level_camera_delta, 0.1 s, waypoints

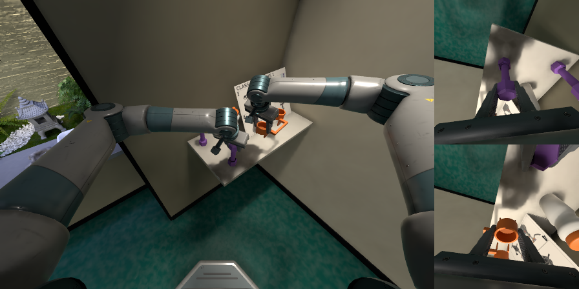R 214 489 563, 30 90 31, -72 0 70, 57. L 79 535 479, 21 89 40, -89 0 46, 40. Base. Head 0 47. Camera 1505, 0 73 68, 100 0 0

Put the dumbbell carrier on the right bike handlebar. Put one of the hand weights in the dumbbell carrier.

R490450460499477500490 L500485500499499500490 B500499500
